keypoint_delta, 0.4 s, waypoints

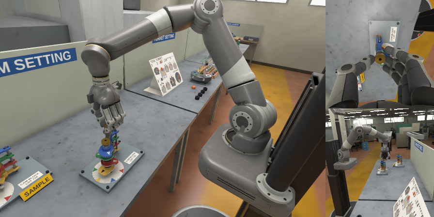R -189 434 593, 6 100 -4, 86 -8 -51, 28, tips 0 -25 176, 30 22 177, 0 26 179, -30 20 177. Base. Camera 1482, 4 50 87, 100 -9 0

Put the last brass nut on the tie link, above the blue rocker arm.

R499508499513499490490501511t500504499i500500500m500492498r500500500
